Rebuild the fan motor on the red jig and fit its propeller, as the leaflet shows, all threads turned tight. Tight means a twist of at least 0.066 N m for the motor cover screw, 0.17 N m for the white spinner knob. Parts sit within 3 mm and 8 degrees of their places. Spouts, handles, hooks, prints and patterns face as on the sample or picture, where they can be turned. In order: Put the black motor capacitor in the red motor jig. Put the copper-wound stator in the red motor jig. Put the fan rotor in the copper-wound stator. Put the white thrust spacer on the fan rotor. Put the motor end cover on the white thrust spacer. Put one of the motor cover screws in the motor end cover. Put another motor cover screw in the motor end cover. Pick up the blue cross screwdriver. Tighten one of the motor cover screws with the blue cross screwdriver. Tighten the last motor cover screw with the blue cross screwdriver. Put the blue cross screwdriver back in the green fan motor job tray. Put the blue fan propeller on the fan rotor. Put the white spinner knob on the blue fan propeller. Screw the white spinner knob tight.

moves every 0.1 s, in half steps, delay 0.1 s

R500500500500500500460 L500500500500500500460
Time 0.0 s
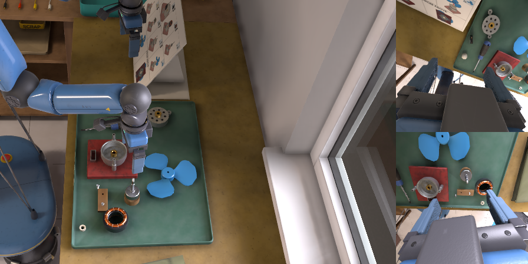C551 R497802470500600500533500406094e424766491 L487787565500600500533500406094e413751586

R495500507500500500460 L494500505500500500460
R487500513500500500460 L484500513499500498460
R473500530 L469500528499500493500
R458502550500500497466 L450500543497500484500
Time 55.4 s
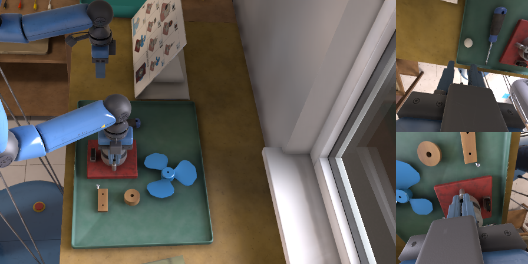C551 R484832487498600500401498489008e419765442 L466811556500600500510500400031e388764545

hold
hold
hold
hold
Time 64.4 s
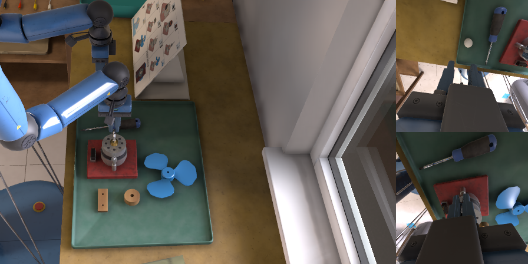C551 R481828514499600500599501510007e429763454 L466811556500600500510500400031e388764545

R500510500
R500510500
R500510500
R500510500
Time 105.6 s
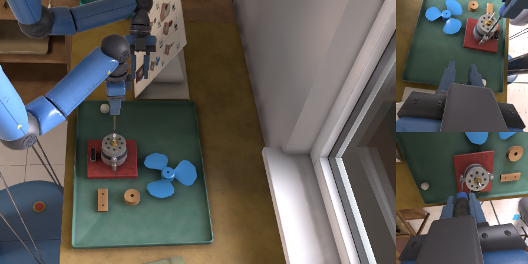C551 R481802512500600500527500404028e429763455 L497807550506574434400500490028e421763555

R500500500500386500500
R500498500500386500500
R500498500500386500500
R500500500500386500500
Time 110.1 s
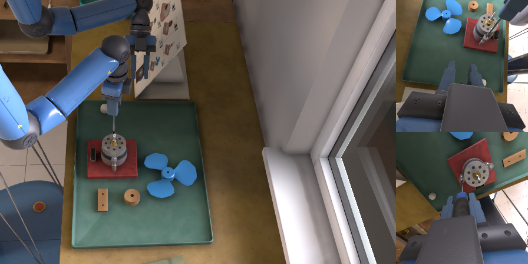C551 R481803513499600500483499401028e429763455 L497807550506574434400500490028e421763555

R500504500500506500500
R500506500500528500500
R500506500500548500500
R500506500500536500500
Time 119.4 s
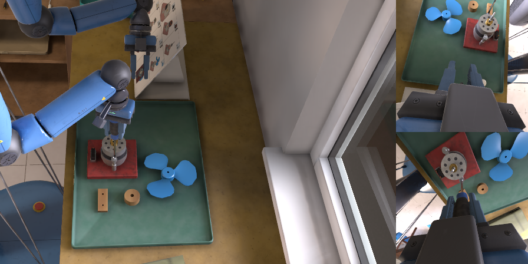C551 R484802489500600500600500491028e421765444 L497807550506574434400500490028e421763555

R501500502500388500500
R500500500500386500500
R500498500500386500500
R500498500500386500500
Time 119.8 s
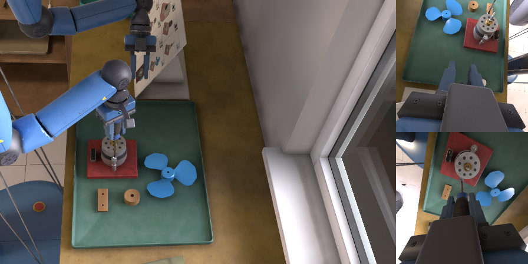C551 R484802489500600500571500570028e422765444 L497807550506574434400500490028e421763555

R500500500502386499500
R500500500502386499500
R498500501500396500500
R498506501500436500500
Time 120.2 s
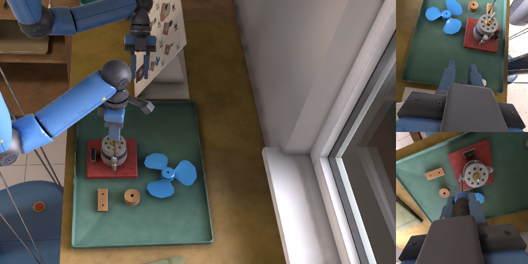C551 R484802489500600501491499600028e421765444 L497807550506574434400500490028e421763555

R500510500500484500500
R500506500500544500500
R500504500502592499500
R500504500502612499500
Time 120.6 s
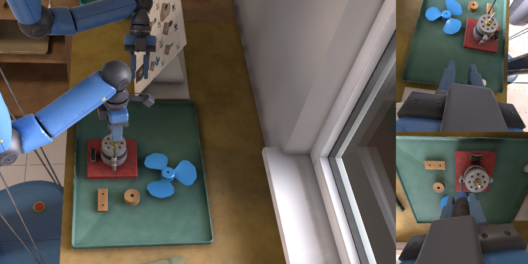C551 R484803489500600500478500598028e421765444 L497807550506574434400500490028e421763555

R502504499500616500500
R503504500500616500500
R500504500502616499500
R500504500502616499500
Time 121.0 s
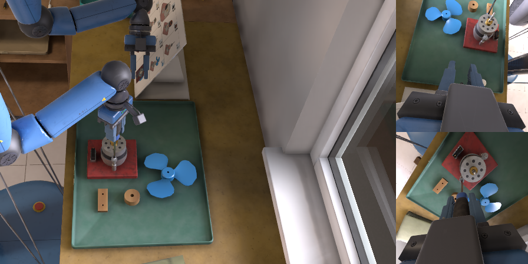C551 R484803489500600500559500581028e421765444 L497807550506574434400500490028e421763555

R500504500502616499500
R501504502502616499500
R501504502502616499500
R501504502502616499500
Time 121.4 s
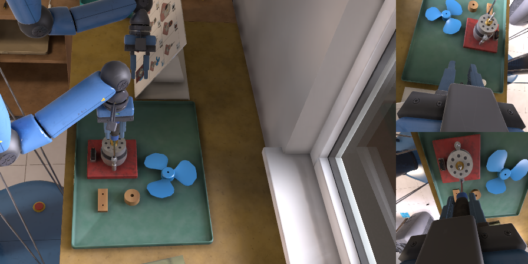C551 R484803488500600500600500507028e421765444 L497807550506574434400500490028e421763555

R501504502502616499500
R501504502502616499500
R501504502502616499500
R501504502502616499500
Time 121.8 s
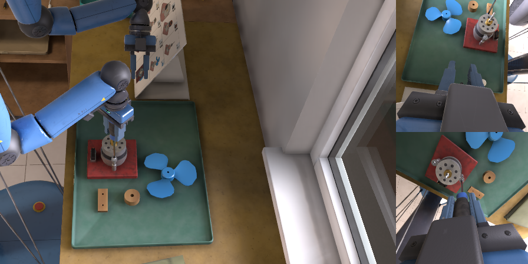C551 R484803489500600500569500428028e421765444 L497807550506574434400500490028e421763555

R501504502502614499500
R501504502500616497500
R501504502500616497500
R503504500502616499500
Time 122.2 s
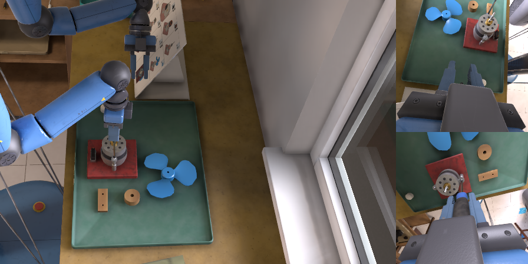C551 R483803489500600500490500401028e421765444 L497807550506574434400500490028e421763555

R503504500502616499500
R503504500502616499500
R503504500500608500500
R501504502499568498500
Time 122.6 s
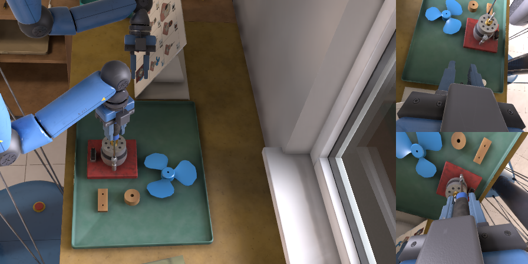C551 R484803489500600500417500444028e421765444 L497807550506574434400500490028e421763555

R500504500500526497500
hold
hold
R502498499
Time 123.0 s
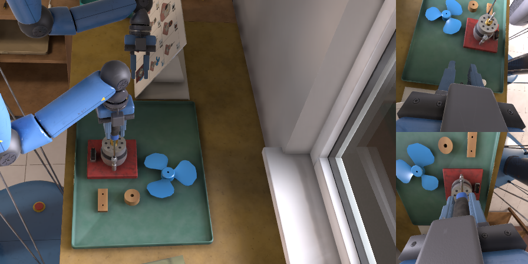C551 R484803489500600500404500471028e421765444 L497807550506574434400500490028e421763555

R502492499500494500500
R501492502500452500500
R500496500499408498500
R499498498499390498500
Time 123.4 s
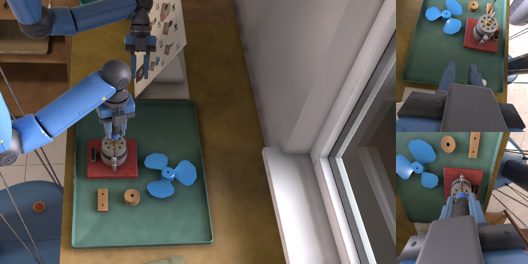C551 R484802489500600500410500456028e421765444 L497807550506574434400500490028e421763555

R497500500500388500500
R499500498498388501500
R499500498498386501500
R500500500500386500500
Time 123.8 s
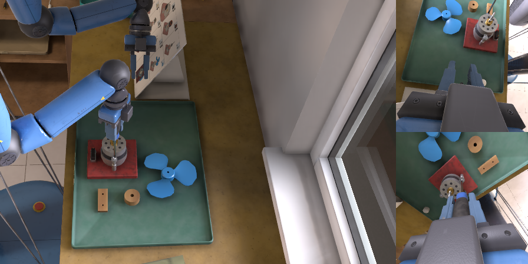C551 R484802489500600500474500404028e421765444 L497807550506574434400500490028e421763555

R500500500500386500500
R500498500500386500500
R502498499500386500500
R502500499500386500500
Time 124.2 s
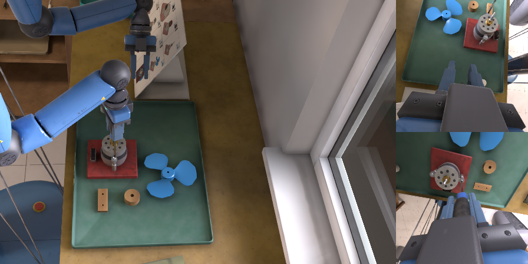C551 R484802489500600500557500418028e421765444 L497807550506574434400500490028e421763555

R500500500500386500500
R500498500499388498500
R500498500499388498500
R500500500500386500500
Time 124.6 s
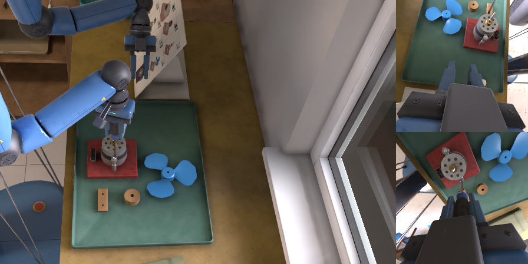C551 R484802489500600500600500491028e421765444 L497807550506574434400500490028e421763555

R500500500500386500500
R500500500500386500500
R500500500500386500500
R500498500500386500500
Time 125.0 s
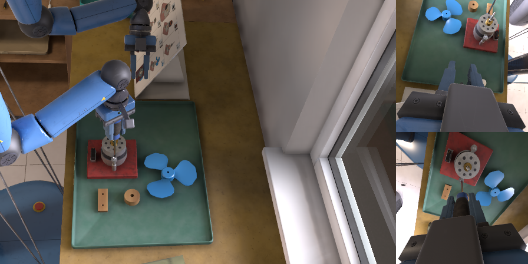C551 R484802489500600500571500570028e421765444 L497807550506574434400500490028e421763555

R501498502499386498500
R501498502499386498500
R498500501500394500500
R498506501500434500500
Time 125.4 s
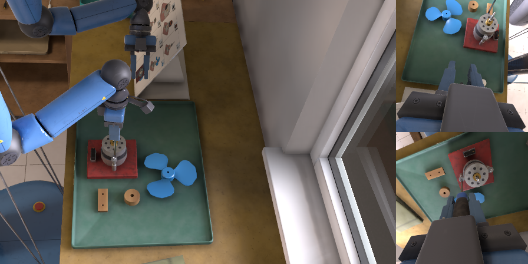C551 R484802489501600500492500600028e421765444 L497807550506574434400500490028e421763555

R500510500500486500500
R502508499502546499500
R502504499502592499500
R500504500502610499500
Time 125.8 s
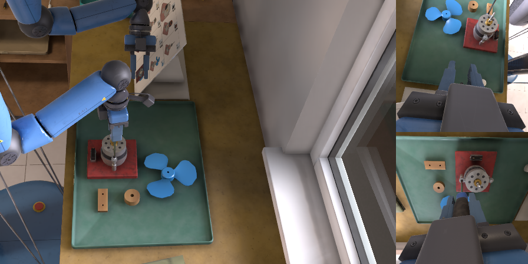C551 R484803489500600500478500598028e421765444 L497807550506574434400500490028e421763555

R500504500500616500500
R501504502500616500500
R500504500502616499500
R500504500502616499500
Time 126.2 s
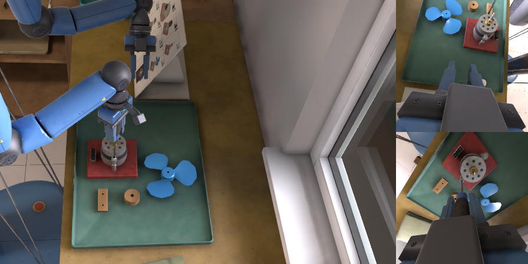C551 R484803489500600499559501581028e421765444 L497807550506574434400500490028e421763555

R500504500502616499500
R500504500502616499500
R501504502502616499500
R501504502502616499500
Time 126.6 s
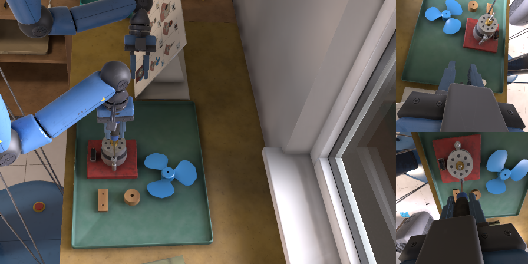C551 R484803488500600500600500507028e421765444 L497807550506574434400500490028e421763555

R501504502502616499500
R501504502502616499500
R501504502502616499500
R501504502502616499500
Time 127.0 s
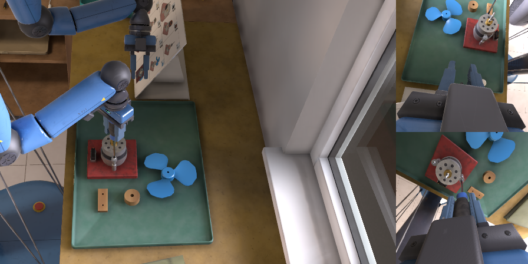C551 R484803489500600500569500428028e421765444 L497807550506574434400500490028e421763555

R501504502502616499500
R501504502500616497500
R501504502500616497500
R503504500502616499500
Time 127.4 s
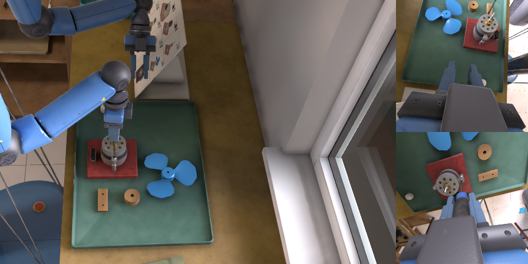C551 R484803489500600500490500401028e421765444 L497807550506574434400500490028e421763555

R503504500502616499500
R503504500502616499500
R503504500500608497500
R500504500499568498500
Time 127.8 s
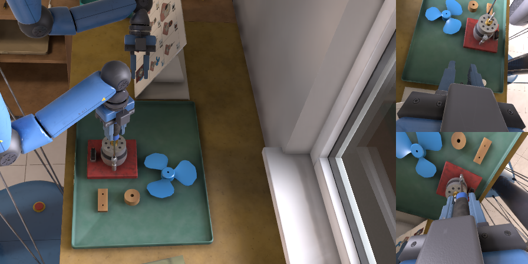C551 R484803489500600500417500444028e421765444 L497807550506574434400500490028e421763555

R500504500500526500500
R502504499502506499500
hold
hold
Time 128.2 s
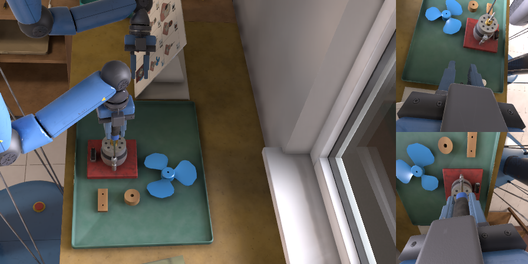C551 R484803489500600500404500471028e421765444 L497807550506574434400500490028e421763555

R500498500
R500492500499494498500
R500492500499452498500
R500496500500408500500
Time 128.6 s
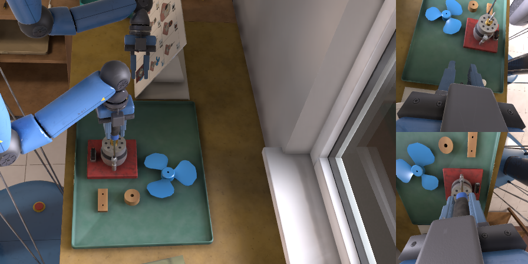C551 R484802489500600500405500469028e421765444 L497807550506574434400500490028e421763555

R499500498500392500500
R499500498500388500500
R500498500500386500500
R500498500498386501500
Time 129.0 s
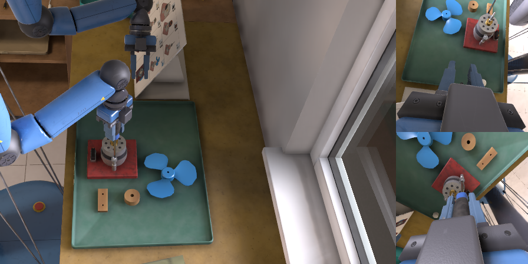C551 R484802489501600500454501411028e421765444 L497807550506574434400500490028e421763555

R500500500498386501500
R500500500500388500500
R499500498500386500500
R499498498500386500500
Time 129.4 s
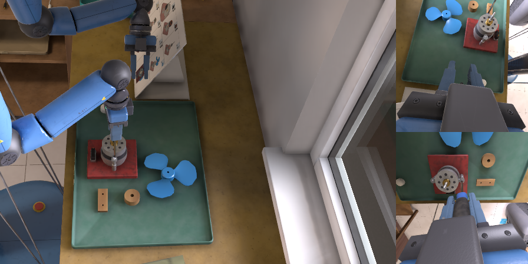C551 R484802489500600500538500407028e421765444 L497807550506574434400500490028e421763555

R502498499500386500500
R502500499500386500500
R500500500500388500500
R500500500500388500500
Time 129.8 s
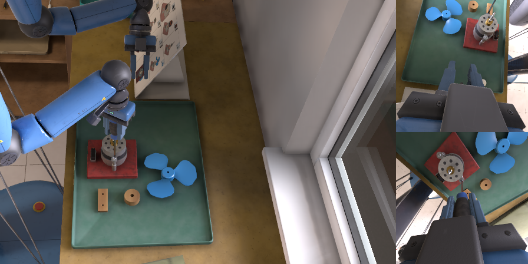C551 R484802489500600500595500470028e421765444 L497807550506574434400500490028e421763555

R500498500499386498500
R500498500499386498500
R500500500500386500500
R501500502500386500500
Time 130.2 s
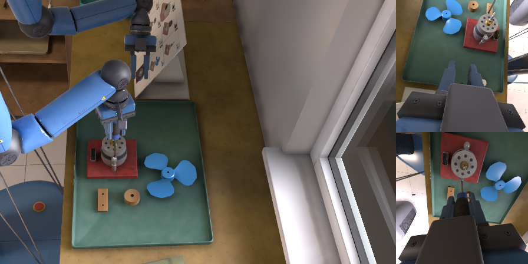C551 R484802489500600500584500554028e421765444 L497807550506574434400500490028e421763555

R501500502500386500500
R500498500500386500500
R500498500500386500500
R498500501500396500500
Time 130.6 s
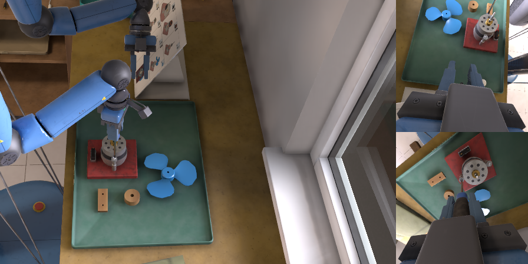C551 R484802489500600500513500599028e421765444 L497807550506574434400500490028e421763555

R498506501500434500500
R500510500500484500500
R500508500502546499500
R502504499502592499500
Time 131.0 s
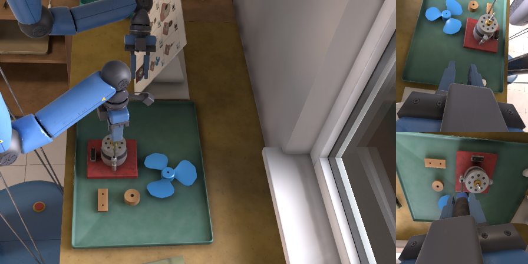C551 R484803489500600500465500594028e421765444 L497807550506574434400500490028e421763555

R502504499502612499500
R503504500500616500500
R501504502500616500500
R500504500502616499500
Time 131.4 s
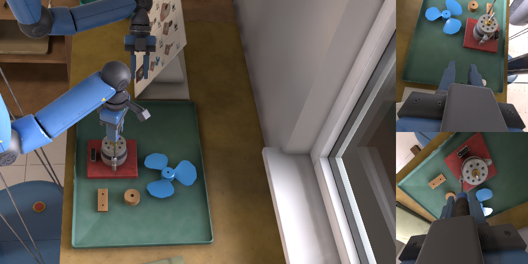C551 R484803489500600500540500592028e421765444 L497807550506574434400500490028e421763555

R500504500502616499500
R500504500502616499500
R500504500502616499500
R501504502502616499500
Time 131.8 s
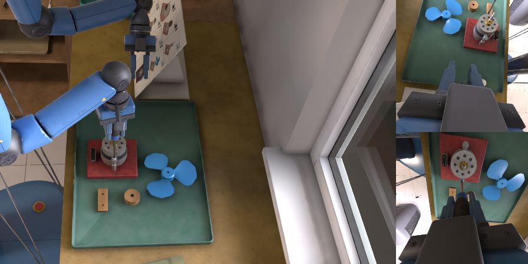C551 R484803488500600500596500528028e421765444 L497807550506574434400500490028e421763555

R501504502502616499500
R501504502502616499500
R501504502502616499500
R501504502502616499500
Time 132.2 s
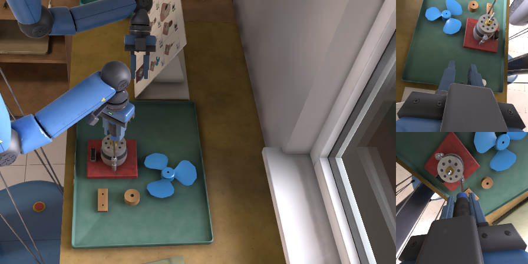C551 R484803489500600500583500445028e421765444 L497807550506574434400500490028e421763555

R501504502500616497500
R501504502500616497500
R503504500502616499500
R503504500502616499500
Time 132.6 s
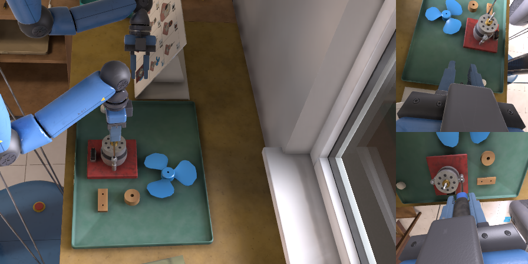C551 R483803489500600500512500401028e421765444 L497807550506574434400500490028e421763555

R503504500502616499500
R503504500500616497500
R501504502499616498500
R501504502499608498500
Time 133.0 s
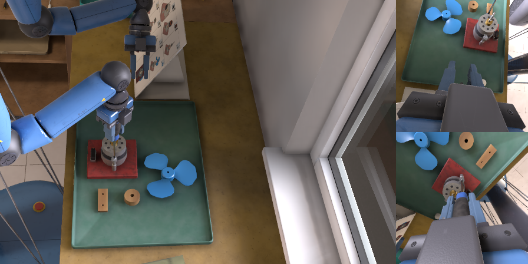C551 R484803489500600500432500427028e421765444 L497807550506574434400500490028e421763555

R502504499502568499500
R502504499502526499500
hold
hold
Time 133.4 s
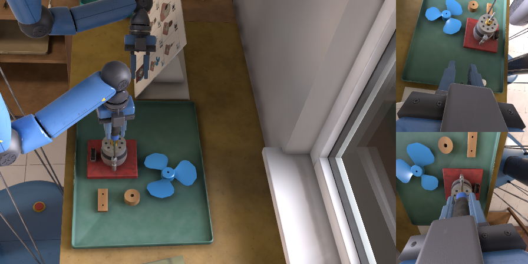C551 R484803489500600500404500471028e421765444 L497807550506574434400500490028e421763555

R500504500500506500500
R500504500500508500500
R500498500500502500500
R500492500502488499500
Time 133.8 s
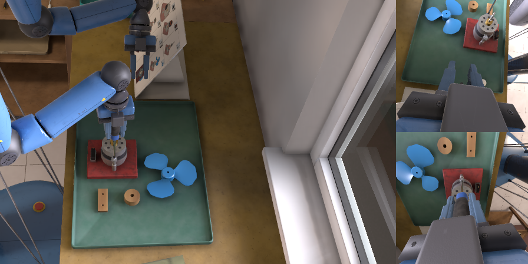C551 R484803489500600500404500474028e421765444 L497807550506574434400500490028e421763555

R500492500502448499500
R499496498499408498500
R499498498499390498500
R499500498500386500500
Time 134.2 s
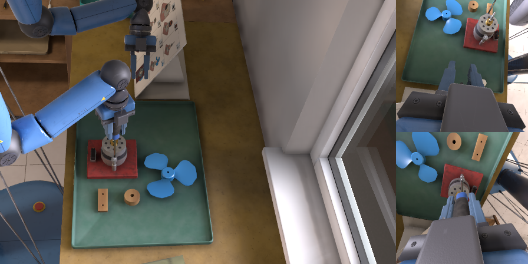C551 R484802489501600500421501439028e421765444 L497807550506574434400500490028e421763555

R500500500498386501500
R500500500498388501500
R500500500500386500500
R499498498500386500500
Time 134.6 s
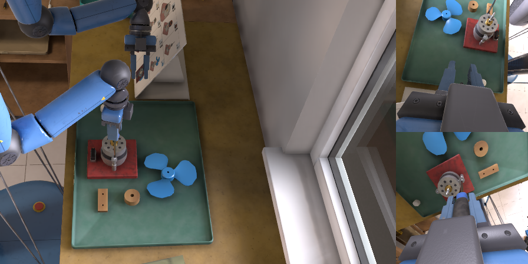C551 R484802489500600500495500400028e421765444 L497807550506574434400500490028e421763555

R500498497500386500500
R502500499500386500500
R500500500500386500500
R500498500499388498500
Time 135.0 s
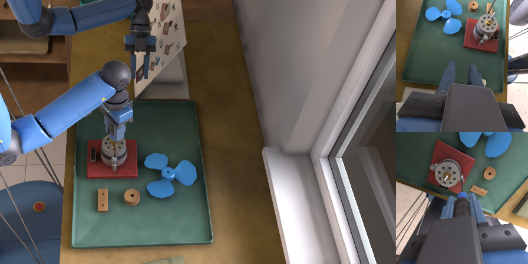C551 R484802489500600500574500432028e421765444 L497807550506574434400500490028e421763555

R500498500499388498500
R500500500500386500500
R500500500500386500500
R500500500500386500500
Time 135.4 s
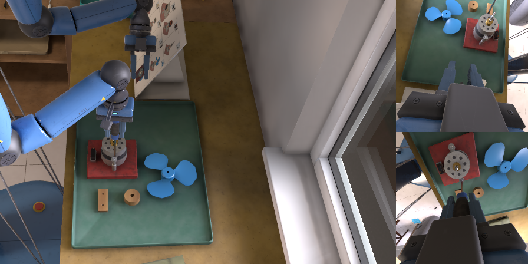C551 R484802489500600500599500513028e421765444 L497807550506574434400500490028e421763555

R500500500500386500500
R501498502500386500500
R501498502500386500500
R500500500500386500500
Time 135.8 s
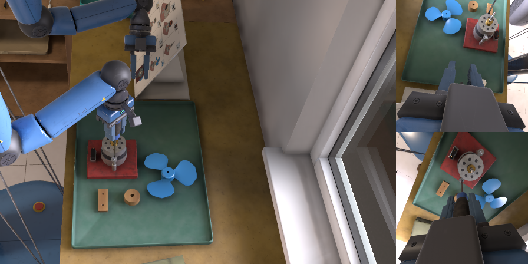C551 R484802489500600500554500584028e421765444 L497807550506574434400500490028e421763555

R500500500500386500500
R500500500500394500500
R500504500500434500500
R500510500
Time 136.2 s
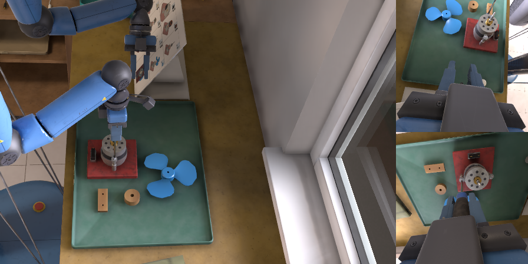C551 R484802489500600500473500596028e421765444 L497807550506574434400500490028e421763555

hold
hold
hold
R500504500502550499500
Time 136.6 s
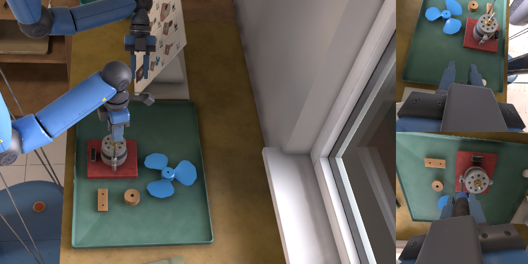C551 R484803489500600500463500593028e422765444 L497807550507574434400500490028e421763555

R500504500502600499500
R500504500502616499500
R500504500500618500500
R500504500500618500500
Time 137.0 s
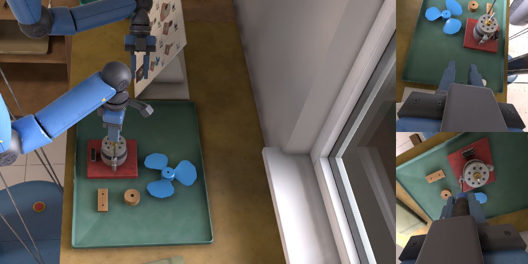C551 R484803489500600500521500598028e421765444 L497807550506574434400500490028e421763555

R500504500502618499500
R500504500502616499500
R501504502502618499500
R501504502502618499500
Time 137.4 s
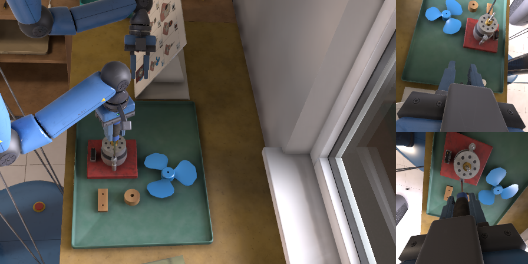C551 R484803488500600500589500546028e421765444 L497807550506574434400500490028e421763555

R501504502502618499500
R501504502502620499500
R501504502502620499500
R501504502502618499500
